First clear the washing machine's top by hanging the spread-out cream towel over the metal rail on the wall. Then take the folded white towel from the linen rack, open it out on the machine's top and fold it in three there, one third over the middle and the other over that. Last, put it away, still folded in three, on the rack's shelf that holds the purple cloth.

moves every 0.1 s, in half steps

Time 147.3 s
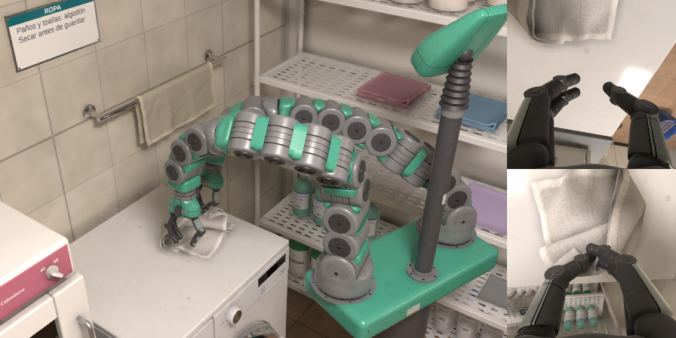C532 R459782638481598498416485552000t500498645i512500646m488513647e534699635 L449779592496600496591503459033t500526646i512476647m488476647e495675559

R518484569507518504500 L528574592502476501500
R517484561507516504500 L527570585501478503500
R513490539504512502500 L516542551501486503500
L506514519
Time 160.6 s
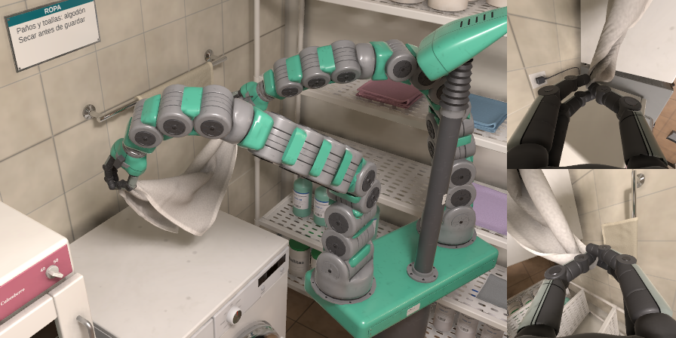C532 R481703638432564535455426549000t500499645i512500646m488513647e591652618 L416704549456584532568555451000t500504644i512490647m488503644e508662530

R538554483491498486500 L529554467492500490500
R533554485491498486500 L523556475494500489500
R516558497492498488500 L504560488495500491500
R493564511495498491500 L483566506
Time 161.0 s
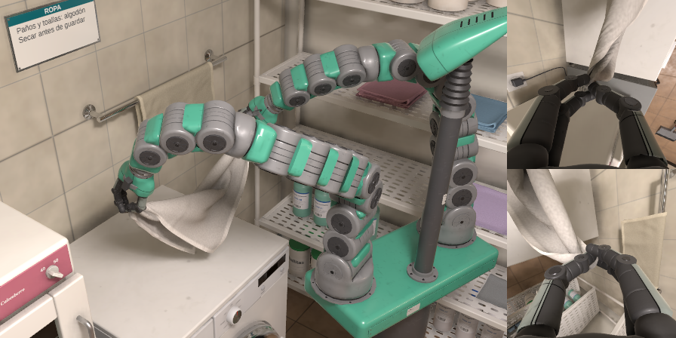C532 R487715635437572529448433553000t500499645i512500646m488513647e593653619 L421716544461588528572548449000t500504644i512490647m488503644e510666526

R474566524496498495500 L467570522497500497500
R462568530497498497500 L458572527497500497500
R457570534 L453572531
R457568534499500498500 L454572533499500498500
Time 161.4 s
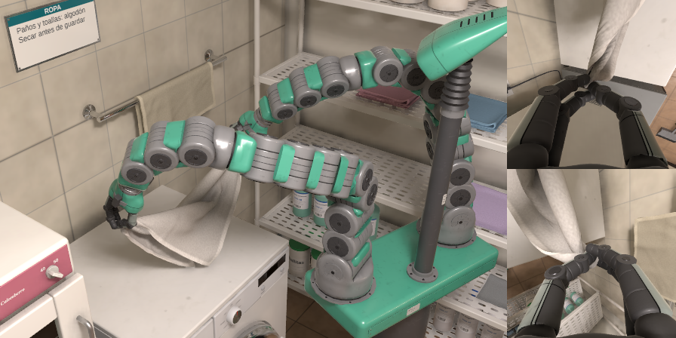C532 R480731641440575528445436554000t500499645i512500646m488513647e583660624 L412732549464589526572545448000t500504644i512490647m488503644e501673529

R458566533497500499500 L454570533
R458570533497500497500e445538536 L453572531497500499500e451518529
R457570534 L455572530
R457568534497498499500 L455576530497500499500
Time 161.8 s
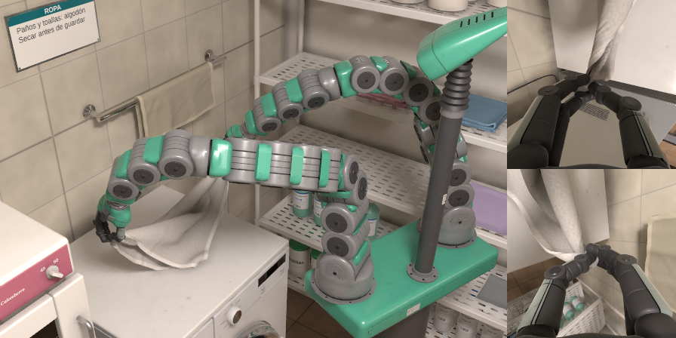C532 R471746648441577526444438555000t500499645i512500646m488513647e570668630 L402748556465590525573543447000t500504644i512490647m488503644e489679535

R457568534 L453568531500500500500
R455568534 L452570533
R455566536500500500500 L450566534e450532532
R453566537 L451568536501500504500
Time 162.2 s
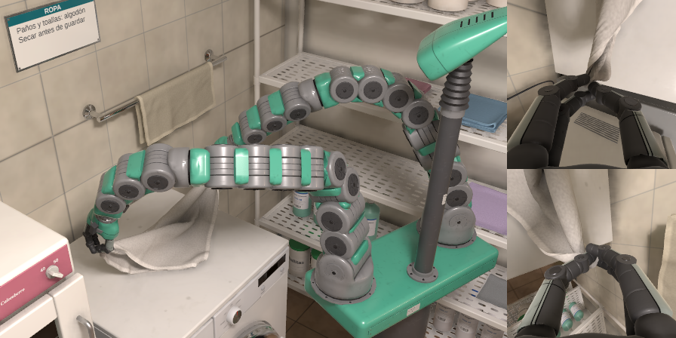C532 R461760655442578525443439555000t500499645i512500646m488513647e558678635 L392762563466590525573543447000t500504644i512490647m488503644e478686542

R450562538501500502500 L451570536
R447560537501500504500 L449566536501500504500
R448560534 L452566538501500504500e451540536
R449560536503500503500 L452566538501498504500e451540536
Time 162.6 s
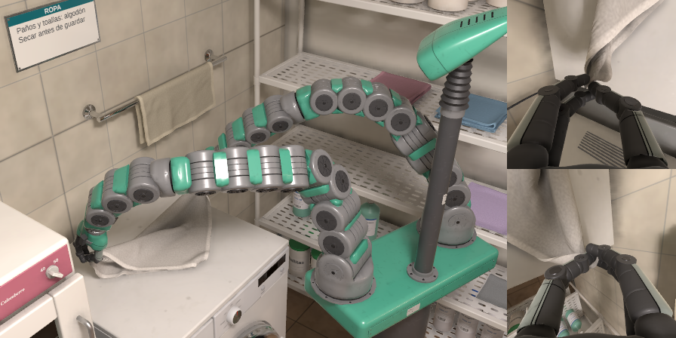C532 R450773663441577526443438555000t500499645i512500646m488513647e546690641 L381777571464589527572545447000t500504644i512490647m488503644e467696550

R450562538 L452566533501498504500
R449554536501500504500 L453562535501500504500
R454546533502500506500 L455550534
R455532530 L460540531
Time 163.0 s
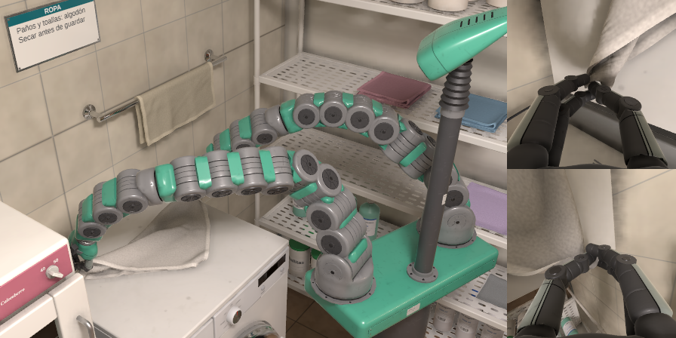C532 R439786671440576527445437554000t500499645i512500646m488513647e536703645 L371790578463589527572546448000t500504644i512490647m488503644e456707560

R457524529504500505500 L461532528
R462520526504500505500 L464528525
R476510517 L479518518
hold
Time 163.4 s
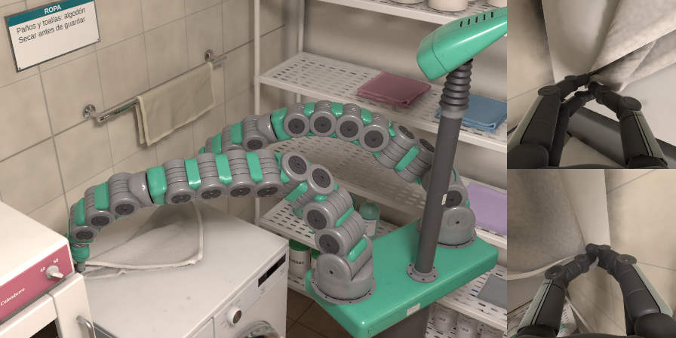C532 R431790677439574528446435553000t500499645i512500646m488513647e531711648 L364796583463589527572546448000t500504644i512490647m488503644e450714569

R500500500501500502500
hold
hold
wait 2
Lt500479487m500513492
